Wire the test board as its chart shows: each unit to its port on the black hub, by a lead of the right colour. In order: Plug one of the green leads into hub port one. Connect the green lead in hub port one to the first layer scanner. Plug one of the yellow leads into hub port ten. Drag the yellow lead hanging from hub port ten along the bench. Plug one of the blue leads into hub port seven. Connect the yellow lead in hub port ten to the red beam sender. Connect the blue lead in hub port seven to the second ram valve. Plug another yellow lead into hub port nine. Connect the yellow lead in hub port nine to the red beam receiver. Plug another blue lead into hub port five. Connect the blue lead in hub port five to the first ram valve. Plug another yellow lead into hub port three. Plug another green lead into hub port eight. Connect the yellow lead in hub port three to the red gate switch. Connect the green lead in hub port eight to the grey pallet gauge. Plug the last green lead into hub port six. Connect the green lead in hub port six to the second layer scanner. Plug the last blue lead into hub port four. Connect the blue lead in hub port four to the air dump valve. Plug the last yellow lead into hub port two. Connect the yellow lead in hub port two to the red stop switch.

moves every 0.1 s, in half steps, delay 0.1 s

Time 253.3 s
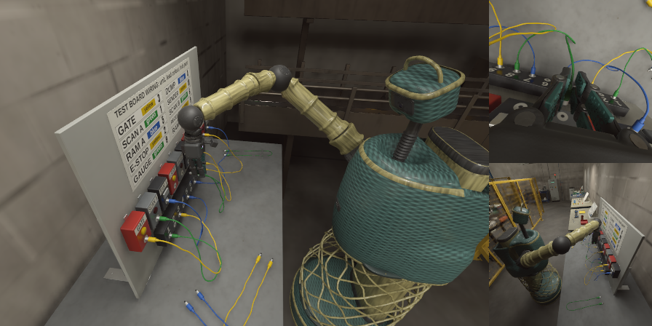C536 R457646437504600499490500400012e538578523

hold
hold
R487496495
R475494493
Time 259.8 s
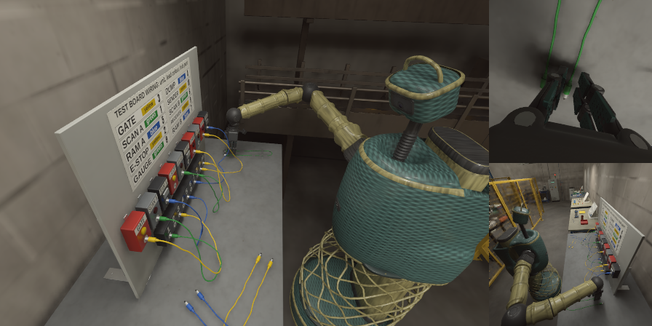C536 R481700557493600499509500400023e596620600

R502518498
R500510500
R500504500
hold
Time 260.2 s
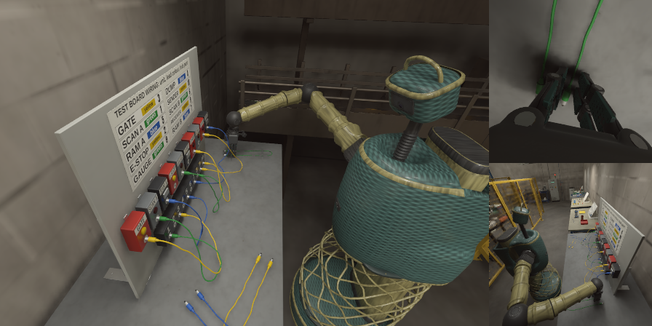C536 R482702557493600499509500400023e595621600

R500504500500500500490
R500504500500500500490
R500504500500500500490
R502504498500500502493
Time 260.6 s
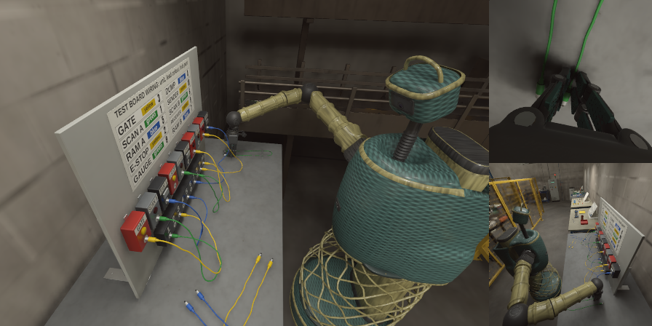C536 R482703557493600499509500400013e595620600

R500504498500500502493
R500504500500500500493
hold
hold
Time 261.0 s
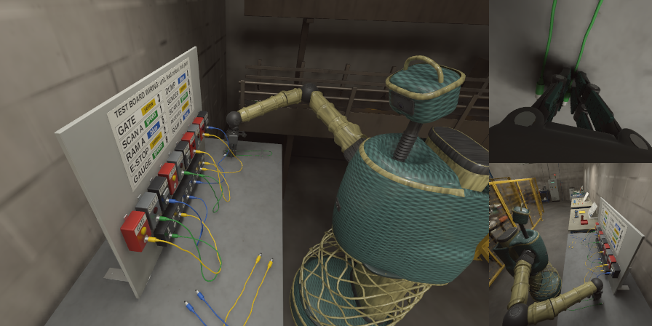C536 R482703557493600499509500400012e595620600

R502486498
R503462496e510498503
R511430491e519492504
R520408481e523482503
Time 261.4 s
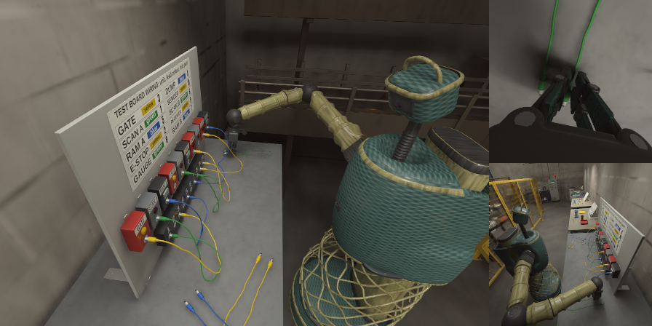C536 R483695556492600499509500400012e598620601

R529390472500502500500e524474501
R538380463500504498500e524470499
R543378459500508498500e524466497
R545378458500510498500e522466495
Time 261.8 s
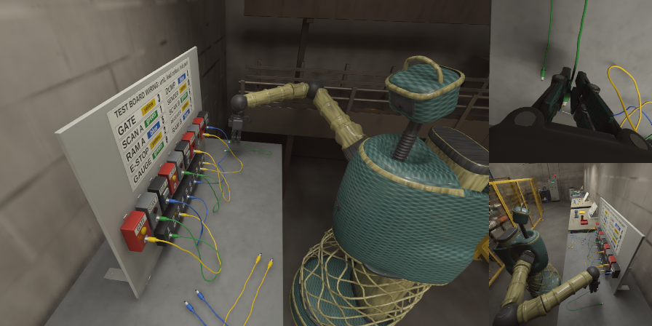C536 R491670549492600500506500400012e604614601

R543376459500510498500e517466494
R542376461500510498500
R536374465500510498500
R530372468500510498500
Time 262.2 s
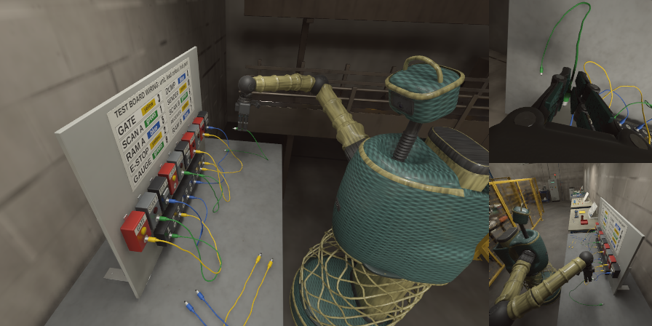C536 R500643541492600500498500400012e608605599

R523368473500510498500e497448478
R517368478500508498500e495446474
R512374484500506498500e495444472
R510382487502506500500e494446470
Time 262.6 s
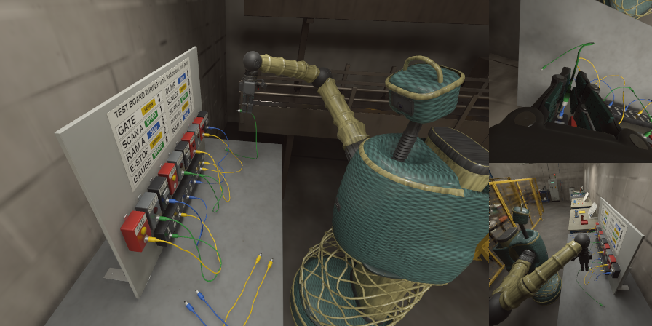C536 R504614537492600500492499400012e608593594

R507394491e495450472
R505402493e493454473
R503408494e493456473
R505410493e492458471
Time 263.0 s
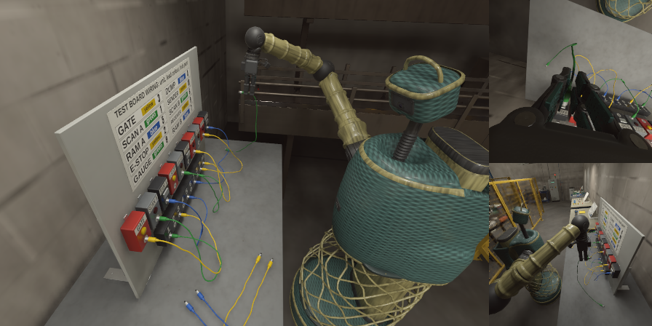C536 R506592536492600500490500400012e607583588

R505410495e492458471
R507410495e492458469
R509414495e494460468
R515418490
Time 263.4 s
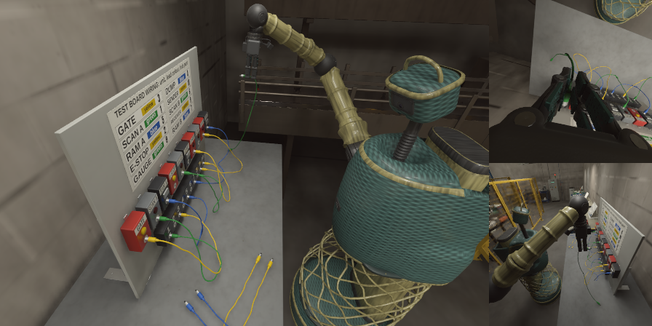C536 R508572535492600501490500400012e605574581

R528434484e517462474
R543458475e534466484
R555484457
R555510439
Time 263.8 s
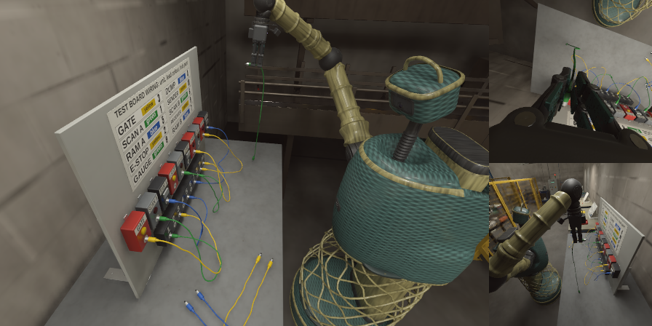C536 R517562529492600501490500400012e611567578

R534548429
R513580424
R497600422e485516510
R490604419e474514505
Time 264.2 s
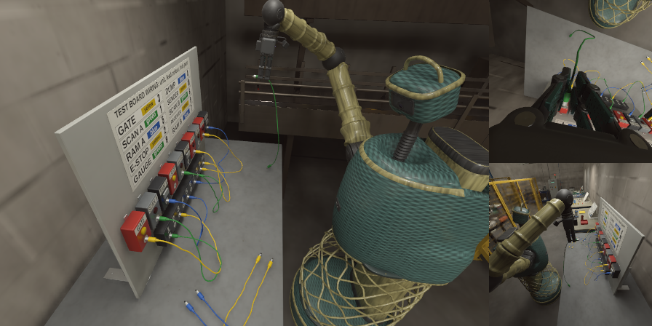C536 R521578513492600502490501401012e612569579

R483604413e469506496
R481600410e462498486
R477598406e455492477
R474594404e448486470
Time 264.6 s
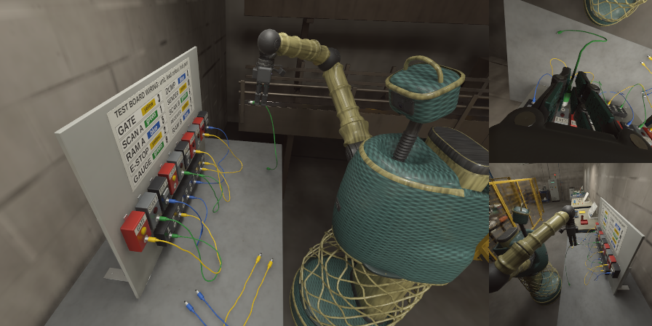C536 R517600493492600502490501401012e604568575

R470592405e441484461
R466590403e434484456
R460590404496500500500e428490452
R455590409494500501500e424496451
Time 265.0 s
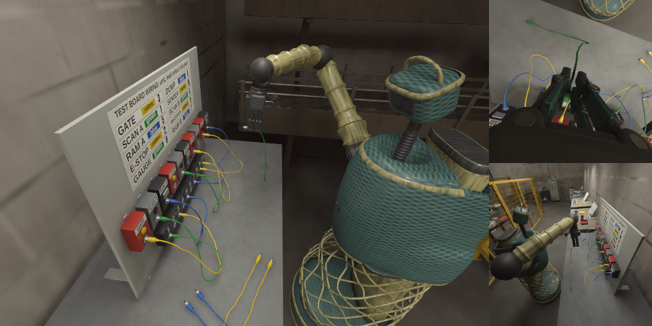C536 R510620472493600501490501401012e589564565

R450596417490500501500e422506455
R443600426490500501500e421516459
R435604443490500503500e421528467
R428608458490500503500e424538475
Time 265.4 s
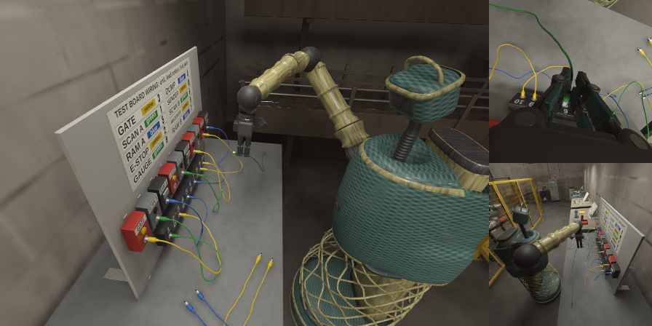C536 R497641457493600496490495401012e572566554

R426610475490500503500e427546483
R422610487490500503500e432554488
R417608496492500503500e434558488
R413604500494500503500e435558482
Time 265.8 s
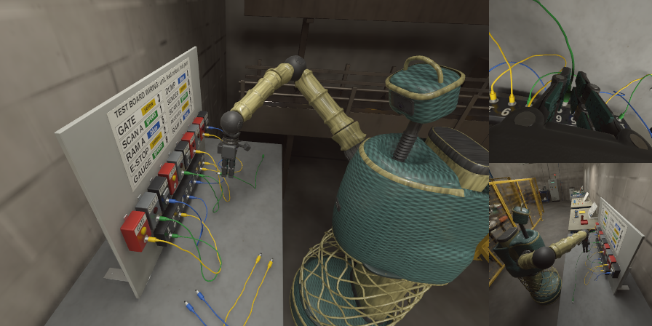C536 R480665453492599490490489401012e556577550

R416590502e441550477
R424574503e447546478
R442552501
R460534501
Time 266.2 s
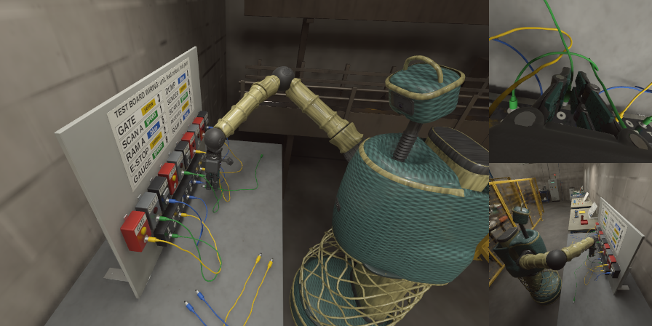C536 R464681453492599489490488401012e544587545

R480514500
R494504501
hold
hold
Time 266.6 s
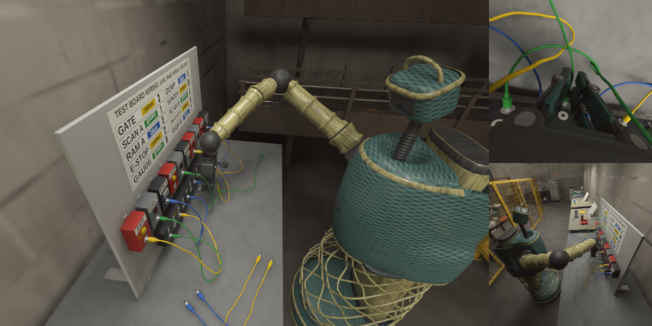C536 R461683454491599489490488401012e543588544

hold
hold
hold
hold
